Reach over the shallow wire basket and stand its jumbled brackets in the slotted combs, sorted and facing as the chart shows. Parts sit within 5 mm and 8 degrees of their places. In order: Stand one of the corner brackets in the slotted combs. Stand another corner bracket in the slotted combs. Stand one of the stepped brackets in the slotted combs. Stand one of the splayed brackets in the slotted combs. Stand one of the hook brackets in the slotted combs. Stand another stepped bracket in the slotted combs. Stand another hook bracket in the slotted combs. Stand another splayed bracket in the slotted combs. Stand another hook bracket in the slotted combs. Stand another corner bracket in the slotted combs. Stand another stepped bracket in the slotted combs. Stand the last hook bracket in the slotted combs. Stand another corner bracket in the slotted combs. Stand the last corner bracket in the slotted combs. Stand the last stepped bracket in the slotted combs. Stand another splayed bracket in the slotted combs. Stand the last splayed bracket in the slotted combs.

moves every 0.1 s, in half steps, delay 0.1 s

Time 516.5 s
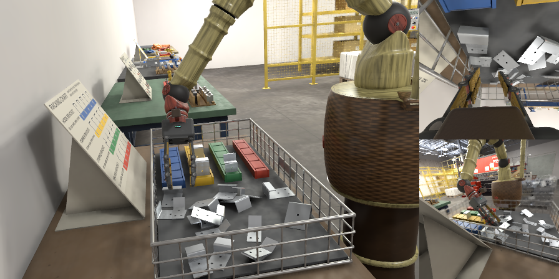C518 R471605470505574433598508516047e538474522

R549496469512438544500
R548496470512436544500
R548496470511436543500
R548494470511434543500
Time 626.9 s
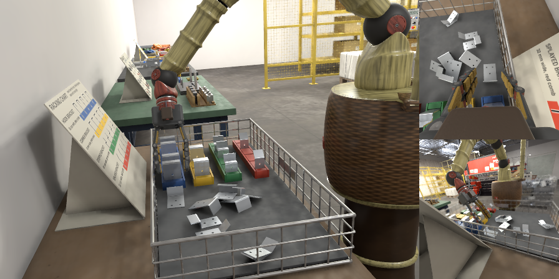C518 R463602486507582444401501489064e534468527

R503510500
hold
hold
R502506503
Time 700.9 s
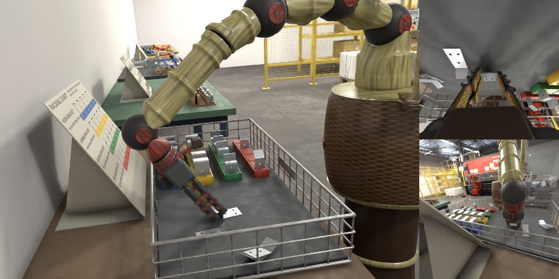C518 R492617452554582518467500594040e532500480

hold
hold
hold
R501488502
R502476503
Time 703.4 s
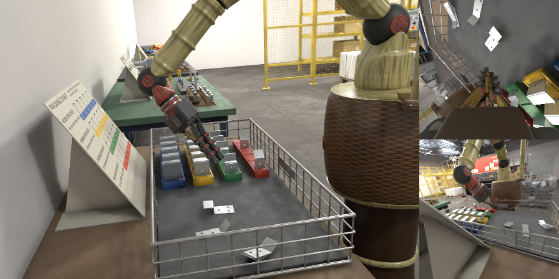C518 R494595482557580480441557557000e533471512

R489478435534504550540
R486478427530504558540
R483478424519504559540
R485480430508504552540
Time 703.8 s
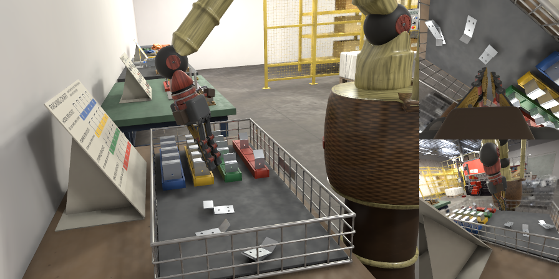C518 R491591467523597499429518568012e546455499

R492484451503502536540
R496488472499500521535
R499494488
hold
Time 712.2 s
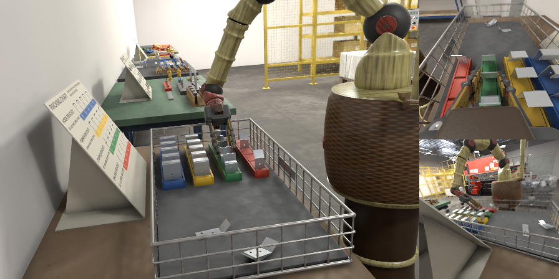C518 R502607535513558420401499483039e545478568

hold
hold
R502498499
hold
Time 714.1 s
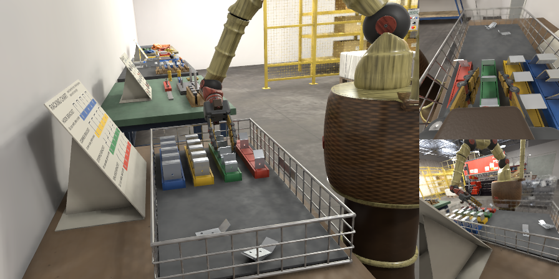C518 R502600535513558420401499483050e546474567

R515456406536498459500
R517478380546500451500
R516496375549504456500
R518508378552508466500
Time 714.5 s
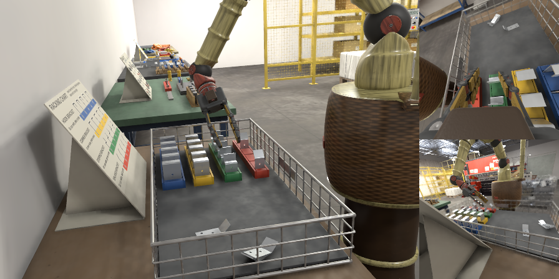C518 R505593515531571437406531488048e546460549

R521514381554510475500
R519514383555514482500
R519516383554518491500
R520516380550520499500
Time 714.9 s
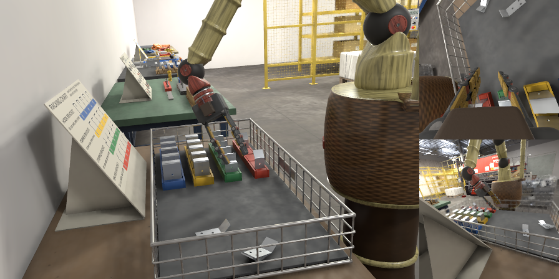C518 R508597489540585466412547513047e545455523

R518514378546520507500
R520516377541522513500
R520516374535524518500
R522514373529526523500
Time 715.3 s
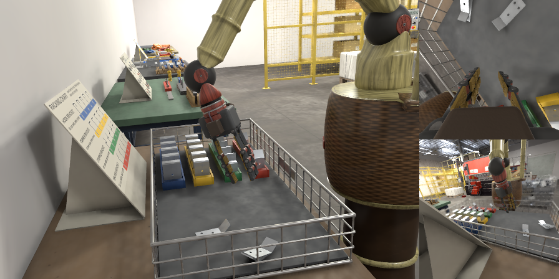C518 R512601462532594491414532539047e551454498

R525512373523526525500
R530512374515526526500
R531512378511526527500
R531512391504522525500
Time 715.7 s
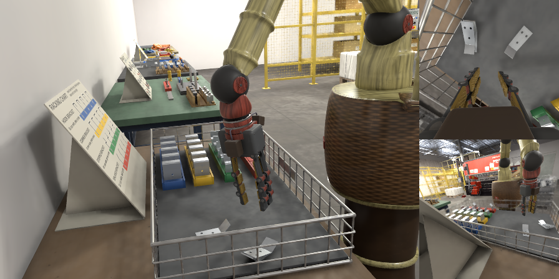C518 R518604434513599503419509558047e561455478

R528508409499518521500
R518504442496512514500
R510500471498508507500
R504498492
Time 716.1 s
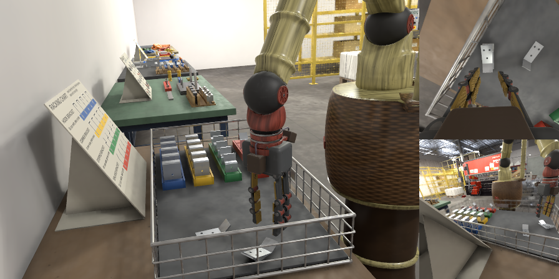C518 R523607417500600502426498567047e569457466

hold
R501496502497500500500
hold
R504496502
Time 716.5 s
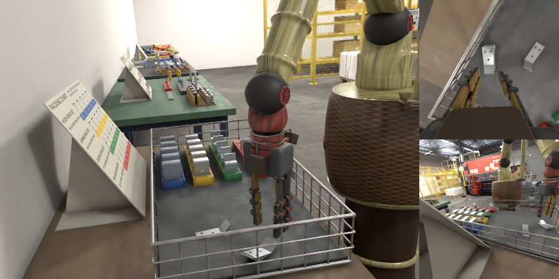C518 R523607416500600502427499568047e570457465

hold
hold
R502498503
R501498504
hold
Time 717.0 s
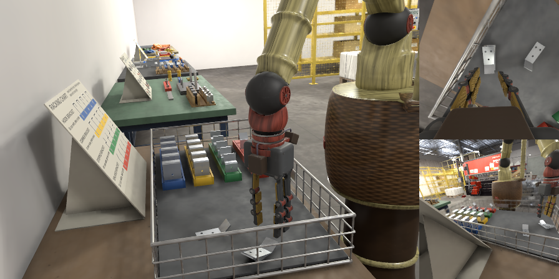C518 R523607416500600502427499568047e570457466

hold
hold
R505506503
R507518505
R507528505
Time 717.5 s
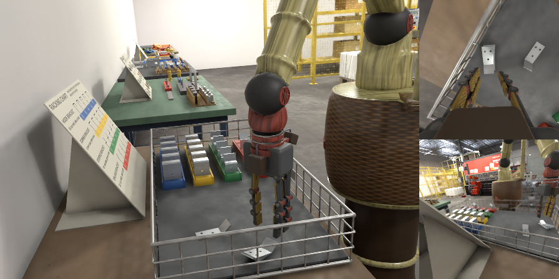C518 R523607416500600502427499568047e569457466

R504530502
R504528502
R501524502498498501460
R501516502498498501460
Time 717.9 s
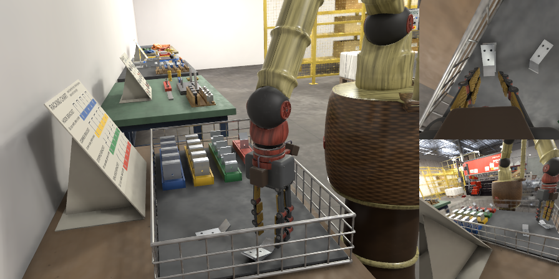C518 R524615417500600502427499568047e568462464

R501508502500500500460
hold
R503498500
R503496500500500500460
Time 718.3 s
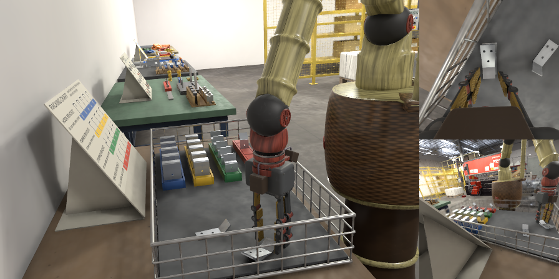C518 R524618417500600502426499568043e567464463

R502496503500500500464
hold
R501496502
hold
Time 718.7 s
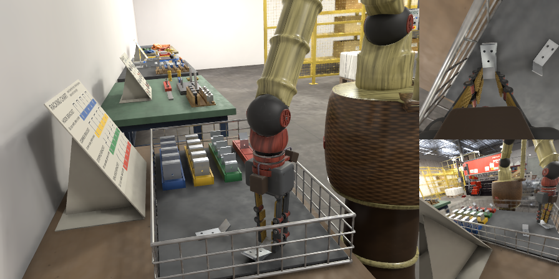C518 R524618417500600502426499568031e567464463

R503496500
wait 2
R501488502
R497476502500498500500
R484456502506496495500
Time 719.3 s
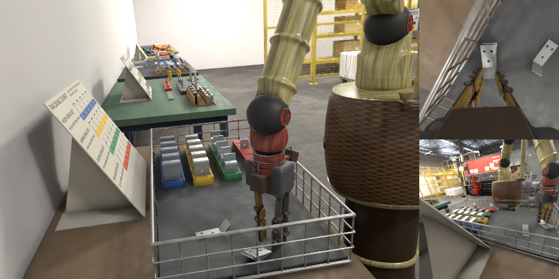C518 R523617417500600502426499568031e567464463

R466444502513494490500
R439456500522490483500
R422480501530486476500
R424514501530486476500
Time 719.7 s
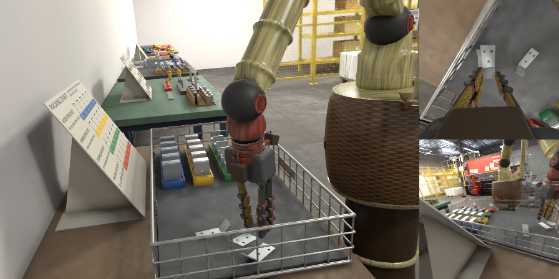C518 R514608417509599514422499563031e563464463

R440542504524488481500
R468544508514492489500
R491528507
R501510504
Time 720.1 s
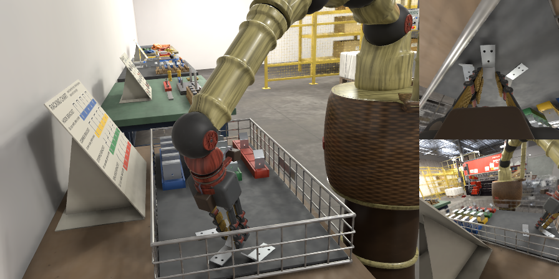C518 R502616417520593529418500557031e552488457

hold
hold
hold
Re503538500
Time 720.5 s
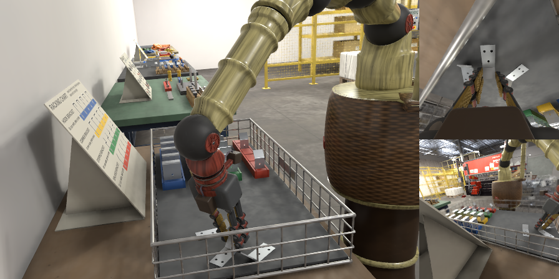C518 R503617417519594529418499557031e552489457

Re503536500
Re502534499
hold
R502496503500500500515
hold
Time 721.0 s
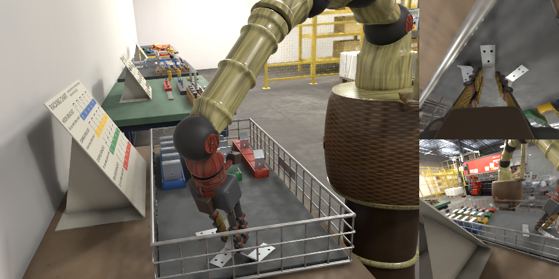C518 R503617417519594529418500557031e552490457

hold
hold
hold
hold
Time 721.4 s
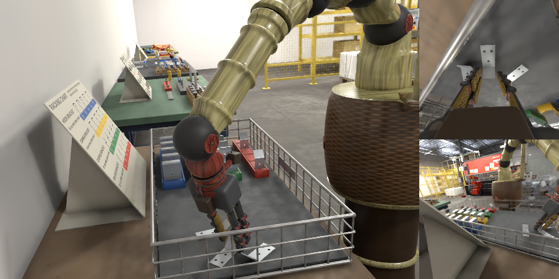C518 R502617418520594529418500557045e552490457

hold
hold
R503488500
R504480499496500501500
R506464495484498500500
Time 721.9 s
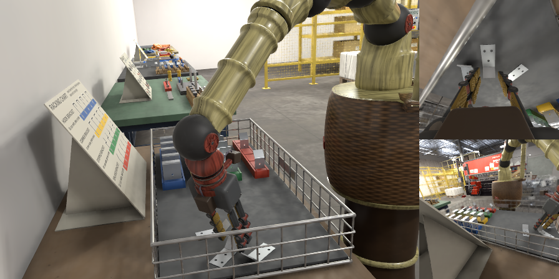C518 R503616417520594529418500557046e552490457

R512452493470496501503
R513456487455496508503
R514472486447498514503
R509482493446500522503
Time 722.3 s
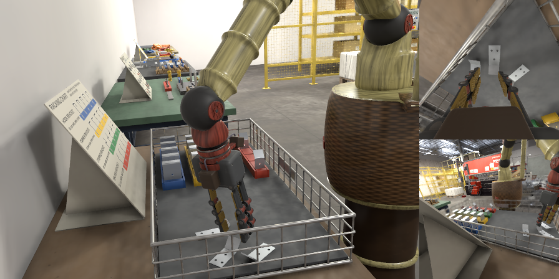C518 R504609415516599505416510553046e554474464

R501482502454504532503
R497484515466510537500
R494486525477512536500
R496490524487510528500
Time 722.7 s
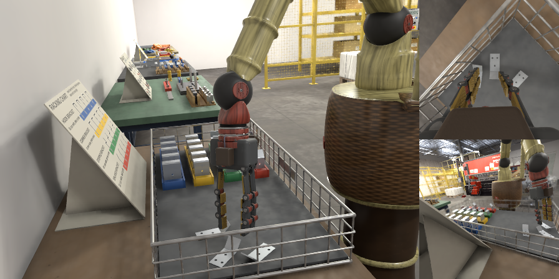C518 R504606416492597476416507554049e562459475

R496492518495506519500
R500494510
R502496506500502503500
R501496502
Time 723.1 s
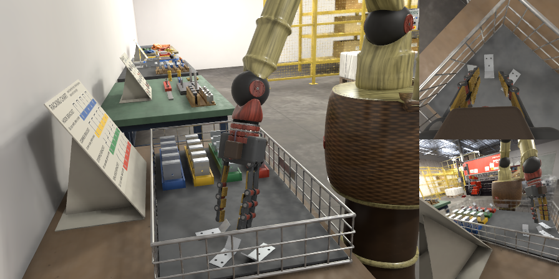C518 R503605419480594472418499557049e566455479

hold
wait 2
R504508502
R504520502
R504530502
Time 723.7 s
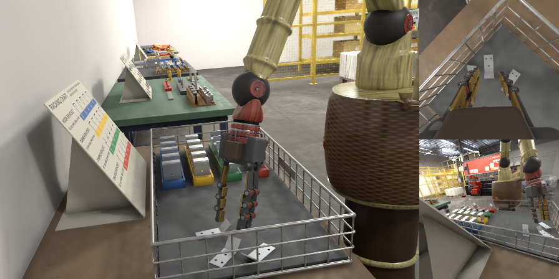C518 R503605419480594472418499557049e566456479

R501532502
R502532503
R501524502500500500460
R504516502500498500460
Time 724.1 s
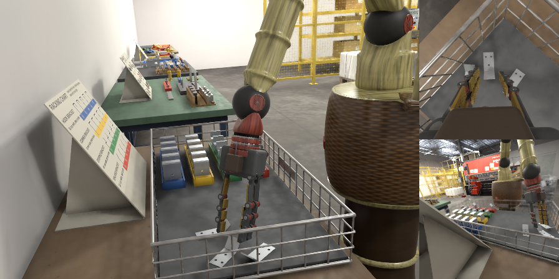C518 R503613419480594472418499557049e565461477

R503508500498500501460
R502502503
R502498503500500500460
R502496503500500500460
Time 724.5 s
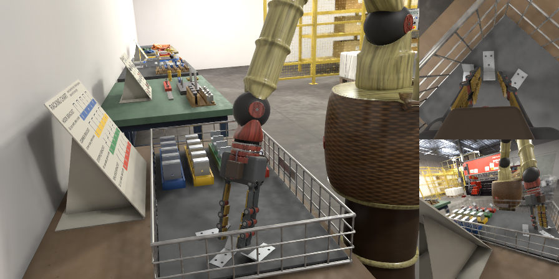C518 R503616419480594472418499557040e564464477

hold
R504498502
hold
hold
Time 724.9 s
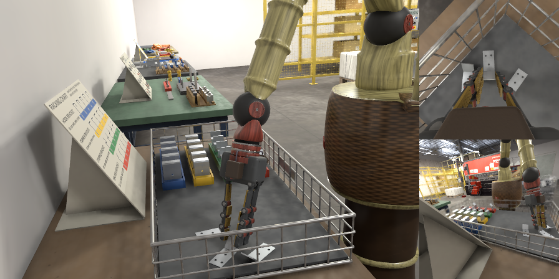C518 R503616419480594472418499557031e564464477

hold
R502490506502502499500
R502480516502504496500
R501462537500514490500
R503448562498526481500
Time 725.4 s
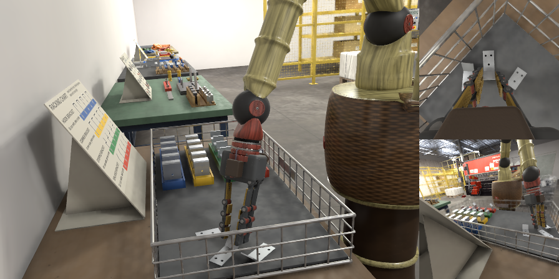C518 R504615420481594473419500558031e564462477

R506444595498540468500
R507448619499552457500
R513454633498558453500
R517460634497562451500
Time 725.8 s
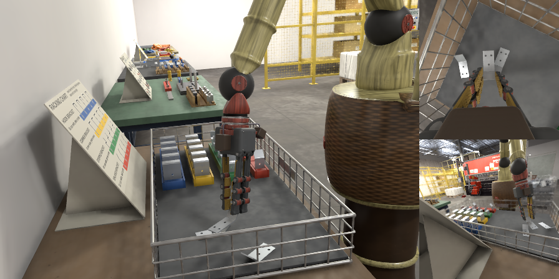C518 R504604439494597475439516578031e562452489

R523462632496564450500
R527460631495562448500
R529460630492562448500
R531460626490562449500
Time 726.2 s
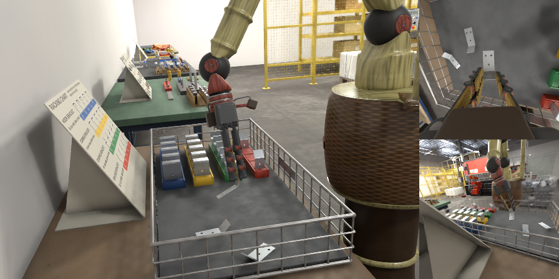C518 R508597467516594469489532594031e556446507

R533460622487562449500
R532458620485562448500
R533458619482560448500
R533460619482558448500
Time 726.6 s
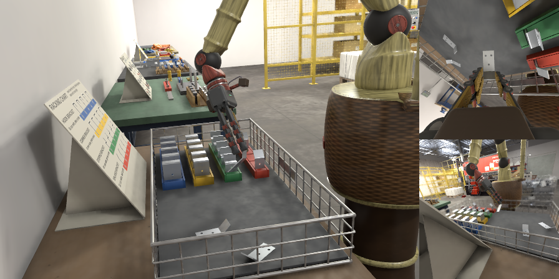C518 R514589493530581450544535583031e553445529

R533462619479556448500
R532470618475556449500
R529498617472554451500
R528530613470550455500
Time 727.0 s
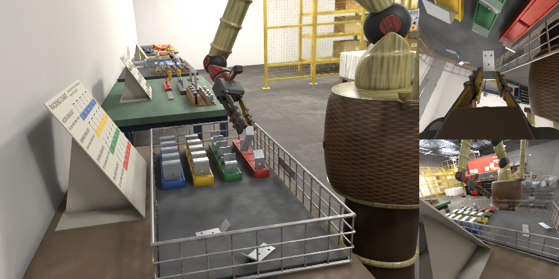C518 R520581518530560426584521550031e552450554

R522560589474538464500
R517572563480526475500
R512556534489516486500
R507532515497510492500
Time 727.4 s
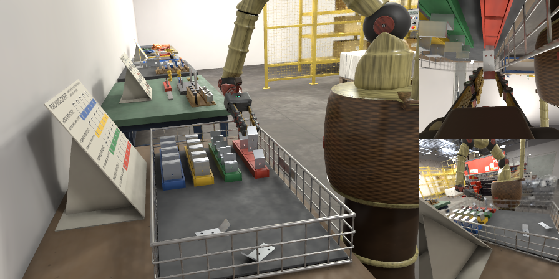C518 R524592538519537409598503522031e549471578

R505510503
R504502499
Re508518494
Re508518494
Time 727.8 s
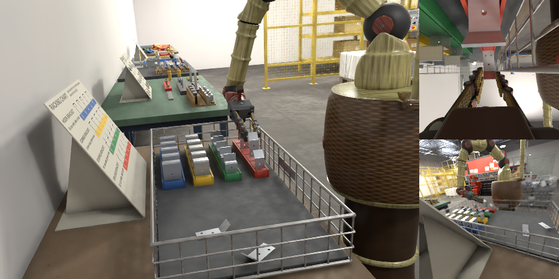C518 R526596540516535408598500517031e550475582

hold
hold
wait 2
R500498497
R502498496
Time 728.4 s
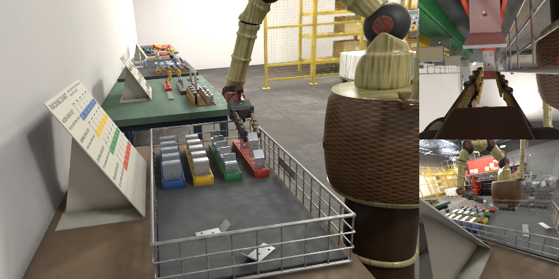C518 R525597540516535408598500518031e551476581

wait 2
R502496499
hold
R502500499
R502508499
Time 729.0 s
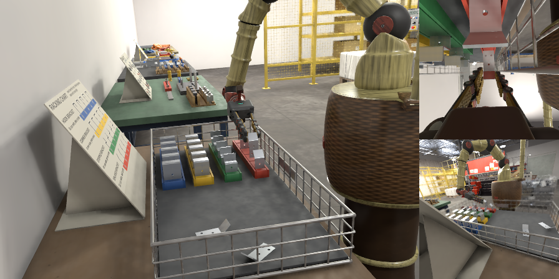C518 R525597539516535408598500518031e550476581

R502514499
R502518499
R502520499
R502524499
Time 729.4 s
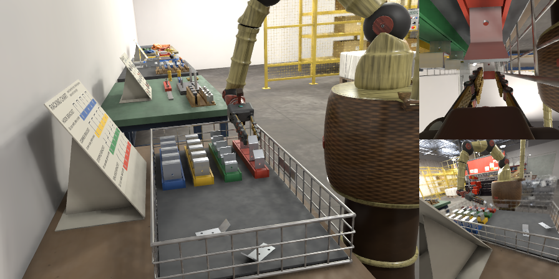C518 R525600539517535408598500518031e550479581

R502524499
R502520499
R502512499
hold
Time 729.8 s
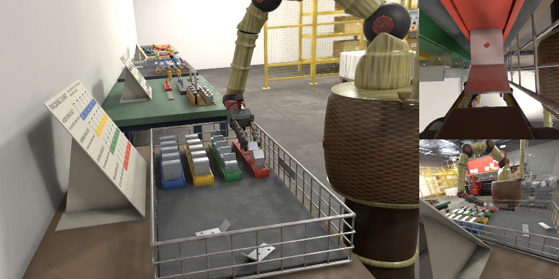C518 R525605539517535408598500518031e548484582

hold
hold
R502498499500500500511
hold
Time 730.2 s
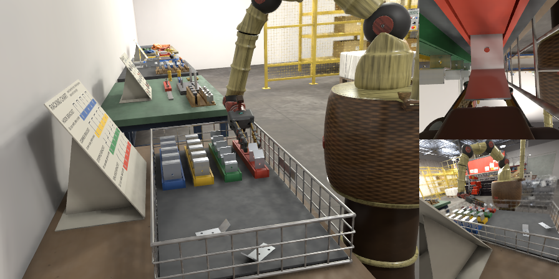C518 R525606539516535408598500518031e548485582

hold
hold
hold
hold
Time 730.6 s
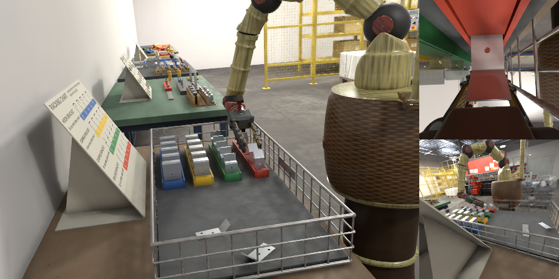C518 R525606539516535408598500518042e548485582

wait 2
R502488499
R502476499
R501454494501498502500
R502436483502490503460
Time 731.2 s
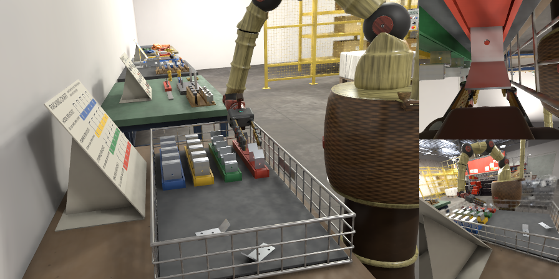C518 R525603539516535408598500518042e549483582

R499442444513470510460
R493460404524450517460
R490480381530438522500
R488494379528436526500
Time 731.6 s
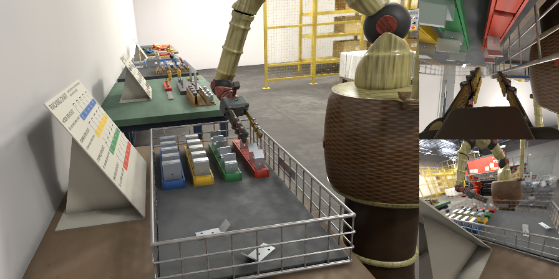C518 R524593526535548420590505543040e547469567

R488502382524436530462
R488506385520436532500
R488508385519436534500
R485508382516438536500
